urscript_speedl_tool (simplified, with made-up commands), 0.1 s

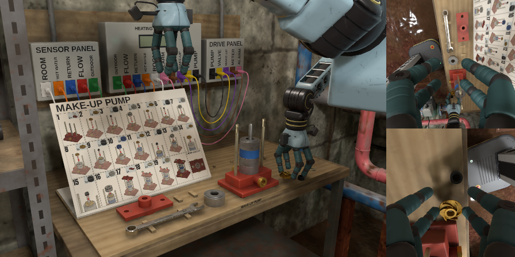R 302 417 970, -1 100 0, 49 0 -87, 49, tips 18 -33 131, 19 32 131, -19 26 134, -19 -26 134. L -47 82 761, 0 100 0, -46 0 89, 29, tips 19 23 131, 19 -23 131, -19 -23 131, -19 23 131. Base. Camera 464, 0 28 96, 100 0 0

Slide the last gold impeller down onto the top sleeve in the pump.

right: speedl(in_tool([0.001, -0.056, -0.237, 0.00, -0.01, -1.11]), a=5)
right: rq_move(143)
right: set_thumb([0.000, 0.000, 0.000])
right: set_index([0.000, 0.000, 0.000])
right: set_middle([0.000, 0.000, 0.000])
right: set_ring([0.000, 0.000, 0.000])
left: speedl(in_tool([0.000, 0.000, 0.000, 0.00, 0.00, 0.00]), a=5)
left: rq_move(188)
left: set_thumb([0.000, 0.000, 0.000])
left: set_index([0.000, 0.000, 0.000])
left: set_middle([0.000, 0.000, 0.000])
left: set_ring([0.000, 0.000, 0.000])
set_base([0.000, 0.000, 0.00])
